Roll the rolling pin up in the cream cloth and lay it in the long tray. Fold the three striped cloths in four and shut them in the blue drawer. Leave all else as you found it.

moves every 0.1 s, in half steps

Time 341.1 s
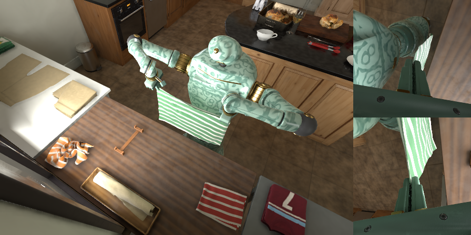C554 R474698446516595527451531419002e438656498 L567697390516595527451531419003e626650351

hold
hold
R501512501 L503512503
R503526503 L503526506
R501538504499500501500 L503538506
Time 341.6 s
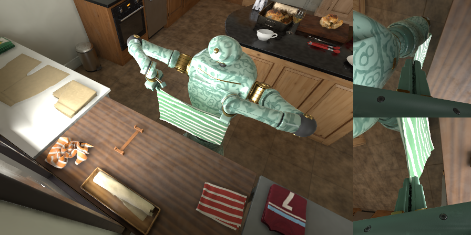C554 R474701446516595527451531419002e438658498 L567700391516595527451531419003e626651350

R501544504 L503542503
R500546500499500501500 L500544500499500501500
R496542493497500503500 L496542493496500504500
R487526477493500504500e499500493 L488528478493500504500
R478514463491500505500e499490487 L479514465491500505500
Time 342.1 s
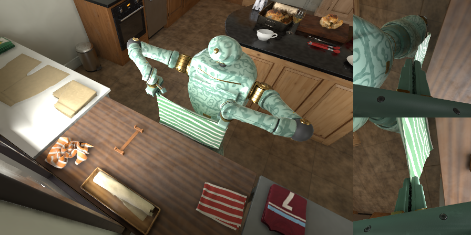C554 R473712444514596524451528418002e437661498 L566711389514596524451528418003e625656348

R474506456490500507500 L475504458491500505500
R474504456491500505500 L474504456491500505500
R474502456491500505500 L474504456491500505500
R475504458491500505500 L475504458491500505500
R475506458491500505500 L475506458491500505500
